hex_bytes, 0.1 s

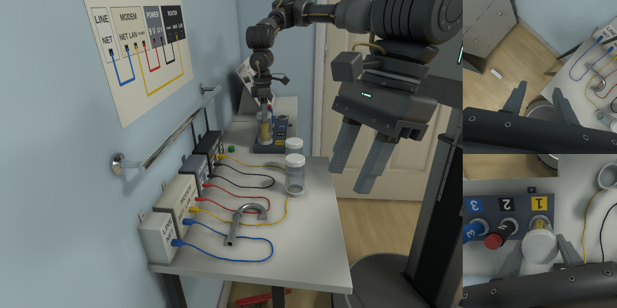R 90 378 1050, -1 100 0, -1 0 -100, 57. L 141 216 332, -31 95 -9, -28 0 96, 46. Camera 528, -5 45 89, 99 10 0

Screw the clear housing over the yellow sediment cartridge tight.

7FE7FB8017F78047F95EA800800800800800800954
